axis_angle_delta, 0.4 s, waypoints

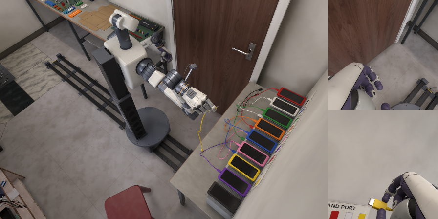R 75 -728 1337, 31 -64 -70, -18 -77 62, 5, tips 18 32 107, 18 59 108, 7 45 65, -10 42 57, -22 41 52. L 365 63 841, -51 -44 -74, -86 21 46, 14, tips 17 -26 106, 17 -67 108, 7 -43 74, -10 -40 66, -21 -39 60. Base. Camera -317 -1032 2104, 26 48 -84, 79 -60 -10

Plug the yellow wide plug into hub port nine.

right position: -6.4 -2.1 -0.2; rotation: 0.62 -0.32 0.72 2.3; gripper: 0.0; thumb: -0.1 0.3 -0.2; index: 0.1 -0.5 -0.2; middle: 0.0 0.0 0.0; ring: 0.0 0.0 0.0; little: 0.0 0.0 0.0
left position: 0.0 0.0 0.0; gripper: 1.5; thumb: 0.0 0.1 0.1; index: 0.0 0.0 0.0; middle: 0.0 0.0 0.0; ring: 0.0 0.0 0.0; little: 0.1 0.0 -0.1
base: 0.0 0.0 0.0
